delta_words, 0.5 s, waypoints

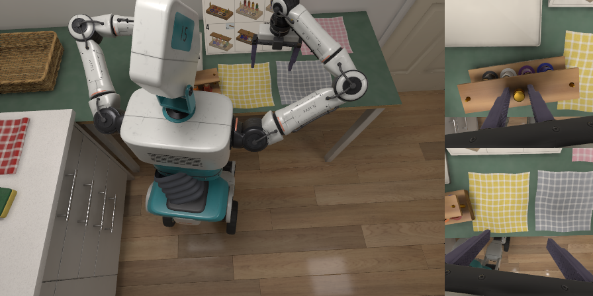R 172 785 686, 0 100 0, 99 0 -12, 128. L -167 902 730, 0 100 0, 98 0 19, 40. Base. Camera 1002, -2 92 40, 100 2 0

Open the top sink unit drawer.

R right 0 L left 4 up 47 away 7 tipaway 2 cw 5 tipleft 2 B500500500
